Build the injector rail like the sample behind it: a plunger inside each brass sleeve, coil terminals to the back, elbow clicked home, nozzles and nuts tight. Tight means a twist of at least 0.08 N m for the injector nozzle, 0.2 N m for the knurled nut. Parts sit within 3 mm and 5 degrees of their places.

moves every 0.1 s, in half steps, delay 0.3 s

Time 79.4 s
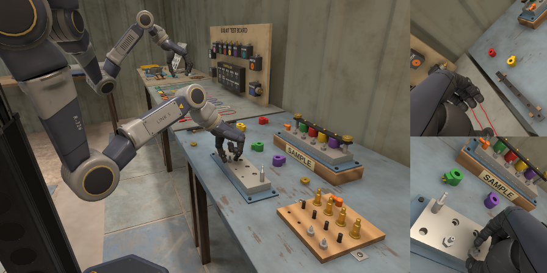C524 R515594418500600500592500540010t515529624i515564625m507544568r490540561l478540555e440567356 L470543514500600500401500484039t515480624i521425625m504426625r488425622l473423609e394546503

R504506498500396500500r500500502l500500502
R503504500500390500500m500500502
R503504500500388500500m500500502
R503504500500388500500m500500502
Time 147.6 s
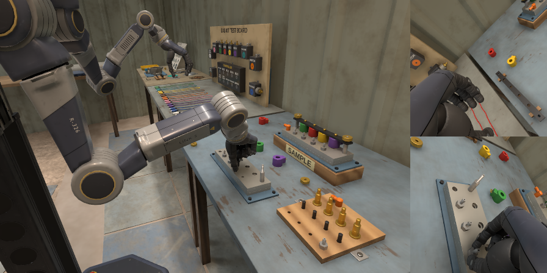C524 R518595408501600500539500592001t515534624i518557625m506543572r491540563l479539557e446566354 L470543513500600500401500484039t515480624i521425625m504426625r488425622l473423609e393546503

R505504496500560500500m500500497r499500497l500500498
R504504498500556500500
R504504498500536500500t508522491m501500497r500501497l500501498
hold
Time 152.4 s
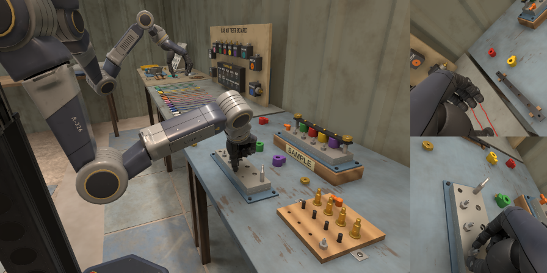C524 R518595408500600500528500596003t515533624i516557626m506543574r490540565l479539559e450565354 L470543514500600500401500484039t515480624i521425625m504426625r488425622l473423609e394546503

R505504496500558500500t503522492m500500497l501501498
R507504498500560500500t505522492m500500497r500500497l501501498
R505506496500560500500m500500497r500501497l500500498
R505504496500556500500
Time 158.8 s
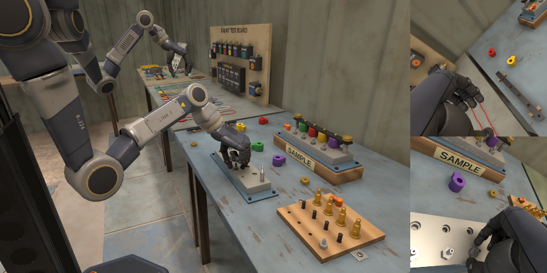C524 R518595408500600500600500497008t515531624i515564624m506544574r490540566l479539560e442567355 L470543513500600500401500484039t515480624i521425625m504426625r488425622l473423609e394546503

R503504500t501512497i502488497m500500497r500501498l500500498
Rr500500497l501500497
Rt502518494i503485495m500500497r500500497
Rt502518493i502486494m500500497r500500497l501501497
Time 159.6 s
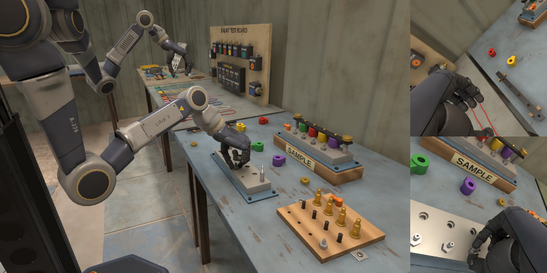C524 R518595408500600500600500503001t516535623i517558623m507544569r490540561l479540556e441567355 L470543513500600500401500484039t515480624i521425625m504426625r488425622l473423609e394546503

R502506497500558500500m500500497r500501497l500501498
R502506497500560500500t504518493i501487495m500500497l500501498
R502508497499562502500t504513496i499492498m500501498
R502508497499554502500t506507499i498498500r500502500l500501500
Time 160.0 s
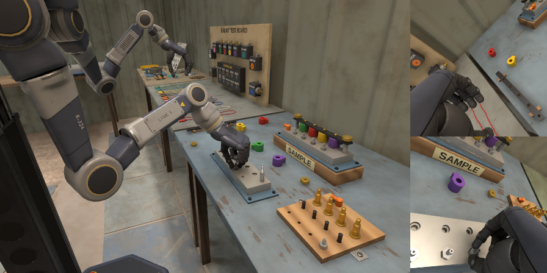C524 R518595408501600500596500472000t513535623i518557623m507544566r490540558l479540553e446566358 L470543514500600500401500484039t515480624i521425625m504426625r488425622l473423609e394546503

R501508496499530502500t507504500i498502501m500500502r500501502l500500501
Rt504504499i499500500m500499504r500500503l500500502
R501512496500502503500t502505499i500498500l501499502
Rt501506498i501497499
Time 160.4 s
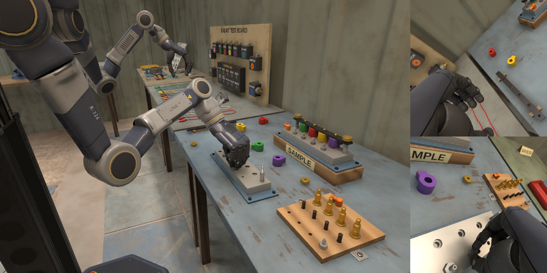C524 R518594408501600500580499440000t513537623i517556623m507545564r490542558l478541552e452564365 L470543514500600500401500484039t515480624i521425625m504426625r488425622l473423609e394546503

Rt501504499i501498500
R502514497499498502500t501501500i500500499m500500499r500500499l500501499
R504512498499494502500t500499500i499502500
R503512500499492502500t500497500i499503500
R503512500499490502500t500496500i499504501
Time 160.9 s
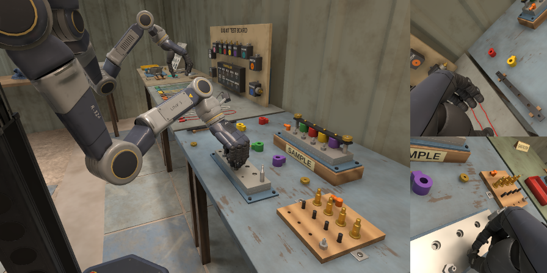C524 R518594408501600501580500439000t514537623i517555623m507544568r490541560l479540554e452564365 L470543513500600500401500484039t515480624i521425625m504426625r488425622l473423609e394546503

R503512500499490502500t500497500
R504512501499490502500t500497500i499504501
Ri500503501
Rt500497501i500502500
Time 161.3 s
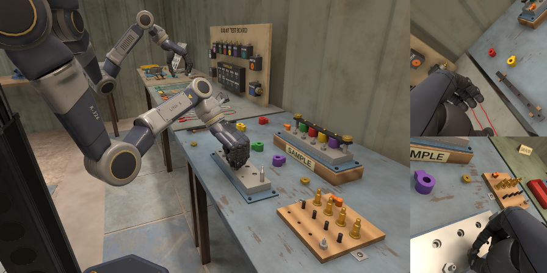C524 R518594408501600500583499444001t514535623i516557623m507544567r490541559l478541553e451564364 L470543513500600500401500484039t515480624i521425625m504426625r488425622l473423609e394546503

hold
R503506500i500500499
R503502500i500499500
R503496500t501501500i500498500
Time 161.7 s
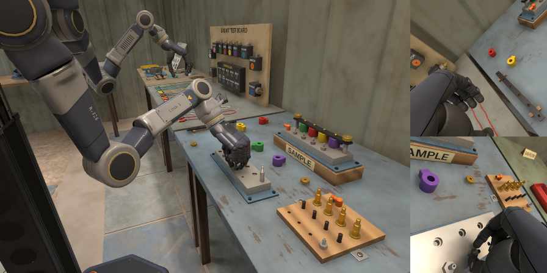C524 R518595408500600499584500446006t514531623i516561624m507544567r490541559l478541553e451564363 L470543514500600500401500484039t515480624i521425625m504426625r488425622l473423609e394546503

R503492500502494501500t500502500
R502496501500478500500t501500500i500499500m500500501r500500501l500499501
R503502500500456500500t500498500i499503501m500499503r500499504l500498503
R503508500500426500500t501497500i499505501m500498504l500499504
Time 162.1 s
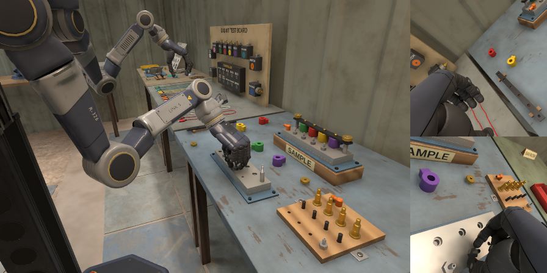C524 R518594408500600500585500447006t514531624i516560624m507544567r490541559l478541553e451564363 L470543513500600500401500484039t515480624i521425625m504426625r488425622l473423609e394546503

R503510500500418500500i499505501m500499504r500499504l500499504
R503512500501450498500t501498501l500500503
R504512501m500500502r500500502
R504510501500498500500i500501501m499501502r500500502
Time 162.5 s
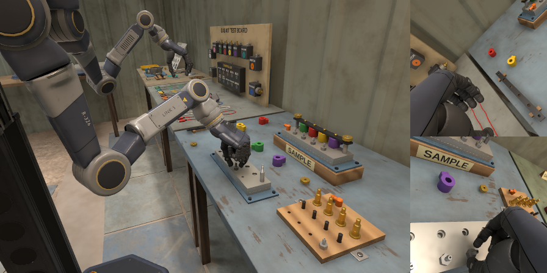C524 R518594408500600500599500485008t515530624i516563625m507542570r490540563l478539557e443566356 L470543514500600500401500484039t515480624i521425625m504426625r488425622l473423609e394546503

Rl501500501
hold
Rm500501502
Rt500506500i500495500
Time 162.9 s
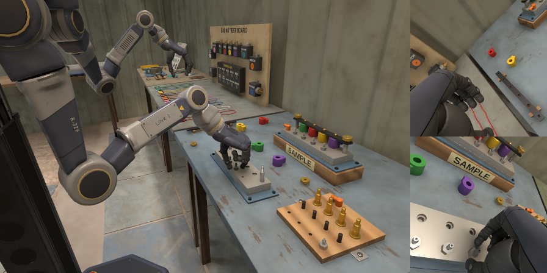C524 R518595408500600500600500500011t515528625i515565625m506542572r490540565l478539559e441567355 L470543514500600500401500484039t515480624i521425625m504426625r488425622l473423609e394546503

Ri500494500
Rt500506500i500494500
Ri501493500
Rt500501499i501492499
Ri501491499
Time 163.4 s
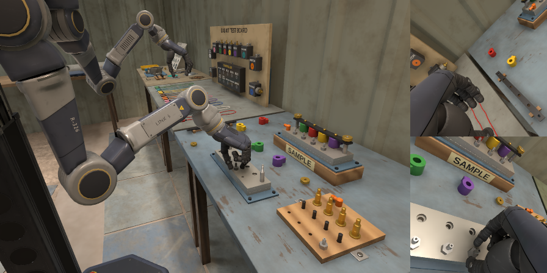C524 R518595408501600500600499499006t515532625i515562626m506543574r490540566l479539559e441567355 L470543513500600500401500484039t515480624i521425625m504426625r488425622l473423609e394546503

Rt500504499i501495499
Rt501514497i502488496m500500498r500501499l500500499
Rt502522493i504481492m500500497r500500497l500500497
Rt502526490i504476489
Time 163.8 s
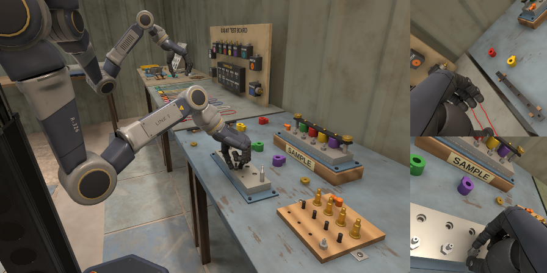C524 R518595408501600500600499499004t515532625i516557627m506543575r490540566l479539559e441567355 L470543514500600500401500484039t515480624i521425625m504426625r488425622l473423609e394546503

R502506501499506502500m500500497r500500497
R502506501500528500500i502476489m500500497r500500497l501501498
R503508500500546500500t502524491m500500497l501501498
R501508498502554501500t504524491m500500497r500500497l501501498
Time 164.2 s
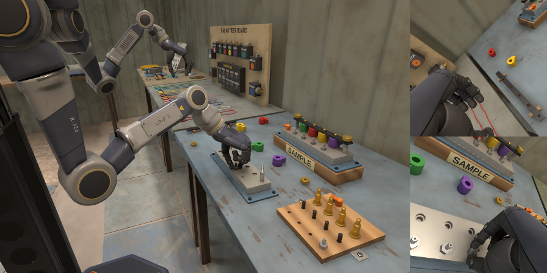C524 R518595408500600500600500497001t515534624i518557626m506544571r491540563l479539557e442567355 L470543513500600500401500484039t515480624i521425625m504426625r488425622l473423609e394546503

R501506496500556503500t507524491m500500497r499500497l500500498
R499506494499558502500
R499506494499550502500t511524491m500500497r500501497l500500498
R498506493499530502500
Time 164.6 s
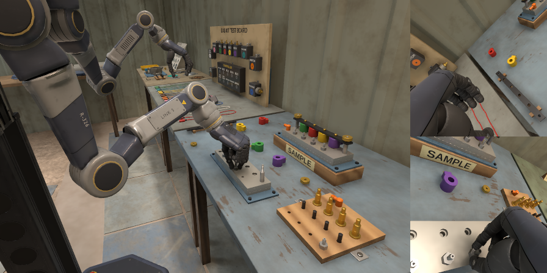C524 R518595408501600501592500461000t510535624i516557626m506544568r491540560l479540554e448565360 L470543514500600500401500484039t515480624i521425625m504426625r488425622l473423609e394546503

hold
Rt515524491m500501498r499501499l500501499
hold
Rt511516495i503484494m500500499r500501499
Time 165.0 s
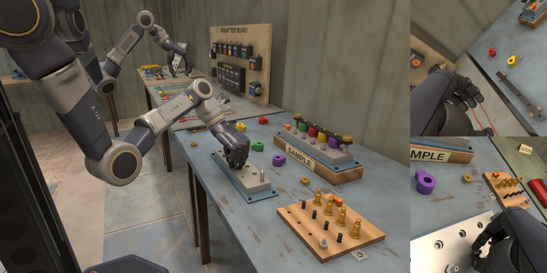C524 R519595408501600500581499441000t507535624i516556626m506544565r491541557l479540552e452564364 L470543514500600500401500484039t515480624i521425625m504426625r488425622l473423609e393546503

R498508493499500502500t503504499i501496499m500499501r501500500l500499500
R499506494499496502500t500499500i500501500
R500506497499494502500t500498500i499503500
R501506496499494502500t500497500i499503500
R501506496499492502500t501495500i498506499m500500501r500499501l501500501
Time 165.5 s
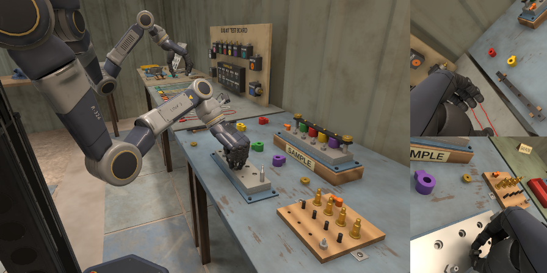C524 R518595408501600500581499442001t508534624i517557626m506544564r491542557l478541552e451564364 L470543514500600500401500484039t515480624i521425625m504426625r488425622l473423609e393546503

R503506500499492502500t504494500i498508499m500501504r499499504l501498502
Rt505496501i498508499m500500504l500499505
R504506501502498501500t505498500i498507499r499500507
Rt504500500i499504499m500500502r500500505l500500503
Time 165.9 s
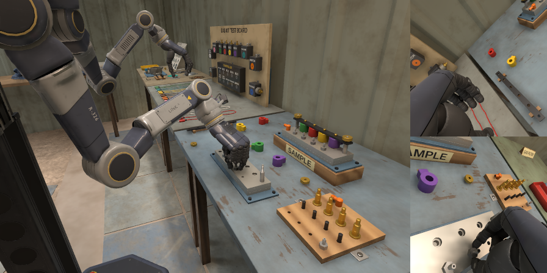C524 R518595407501600500585499447007t508530624i516561626m506544565r491541557l479540552e450564363 L470543513500600500401500484039t515480624i521425625m504426625r488425622l473423609e394546503

Rm500500502r500500504l501500502
R504500501t503505499i501500500m500500505r500500502l501500503
R504486501t503511498i502492499m500499502r500500499l500501501
R508468496500498500500t503517496i503485497m500500498r500500497l500501498
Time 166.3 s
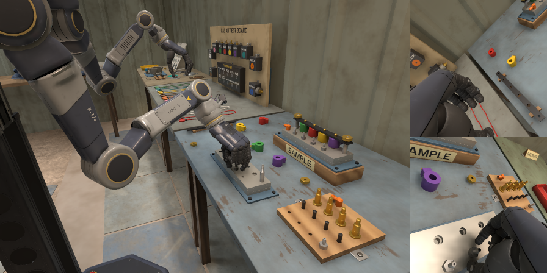C524 R518595408500600500585500448014t513527624i515569624m506544569r490540564l478539557e450564363 L470543514500600500401500484039t515480624i521425625m504426625r488425622l473423609e394546503

R513444482500490500500t502521493i503478494m500500497l501500497
R523432459500476500500t499491502i498504502m500500503r500500502l500500502
R540446430500458500500m500499504r500500502l500500502
R554468403499442502500t499485504i498511503l500500502
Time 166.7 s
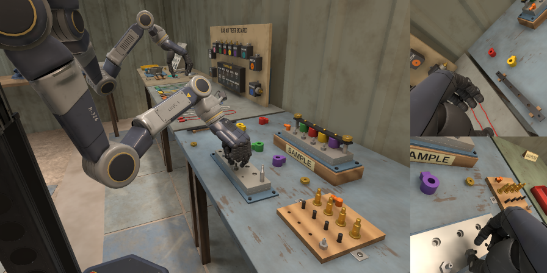C524 R519589407500600500586500449000t516539622i517559623m507544570r490540563l479540557e451564363 L470543514500600500401500484039t515480624i521425625m504426625r488425622l473423609e394546503

R562488386499434502500m500501501r500500501l500500501
R565500382498430499500
R565504382498428499500r500500501
R566506380498428499500e526494472
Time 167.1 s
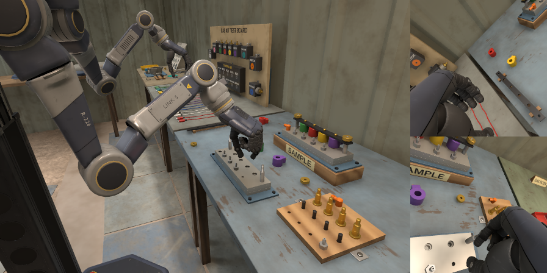C524 R527578390499600500598501482011t515529624i515565625m507543574r490540565l479539559e448566356 L470543513500600500401500484039t515480624i521425625m504426625r488425622l473423609e394546503

R568514378501426498500
R568528378501426498500
R562548389500432497500
R552562406500444497500
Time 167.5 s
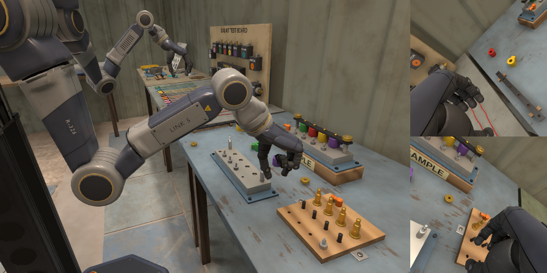C524 R541579364499600500594501534013t515527625i515566625m507544574r490540566l478539559e456564350 L470543514500600500401500484039t515480624i521425625m504426625r488425622l473423609e393546503

R534556438500462500500
R519540467500480500500
R508522489498492499500
hold
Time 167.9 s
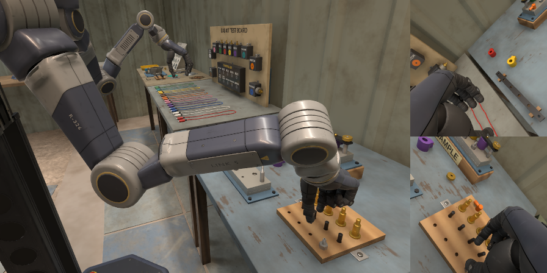C524 R553589342500600500569500572013t515527625i515566625m507544574r490540566l478539559e470556341 L470543513500600500401500484039t515480624i521425625m504426625r488425622l473423609e393546503

hold
hold
R507518498
R508528496
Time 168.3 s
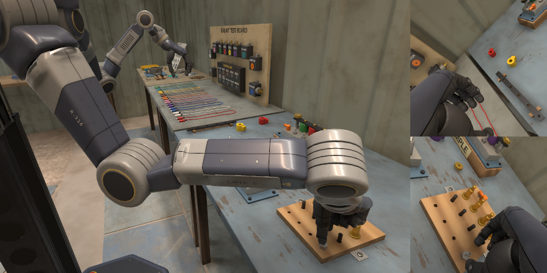C524 R554592339500600500565500576013t515527625i515566625m507544574r490540566l478539559e471555340 L470543513500600500401500484039t515480624i521425625m504426625r488425622l473423609e393546503

R507530498
R506528499
R504524501
R506518499
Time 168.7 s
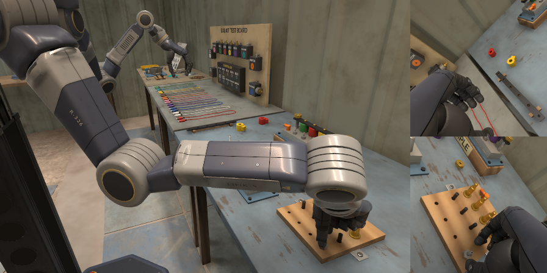C524 R554595339500600500565500576013t515527625i515566625m507544574r490540566l478539559e471555340 L470543513500600500401500484039t515480624i521425625m504426625r488425622l473423609e393546503

R504512498
hold
hold
Rt500505500i500497500
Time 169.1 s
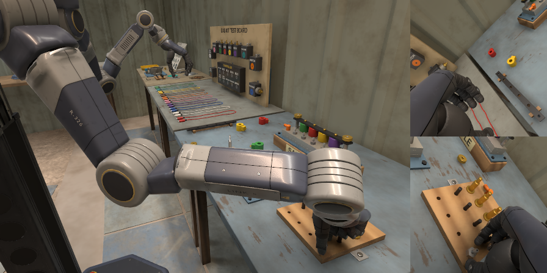C524 R554599339500600500565500576013t515527625i515566625m507544574r490540566l478539559e471555340 L470543513500600500401500484039t515480624i521425625m504426625r488425622l473423609e393546503

Rt500506500i500496500
Ri500496500
Rt500505500i500496500
Rt500505500i500496500
Rt500505499i501496500
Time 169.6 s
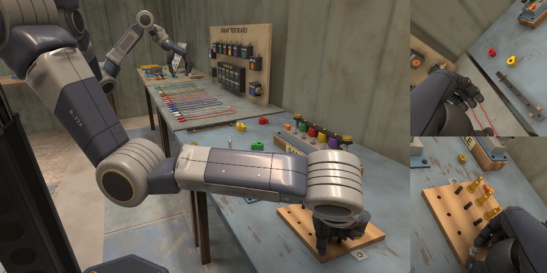C524 R554599339500600500565500576007t515532625i515563625m507544574r490540566l478539559e471556340 L470543513500600500401500484039t515480624i521425625m504426625r488425622l473423609e393546503

Rt500502499i500499500
Rt501507498i501494498m500500499
R504506501t501512496i502489496m500500497r500500497l501500497
Rt502517494i503485494
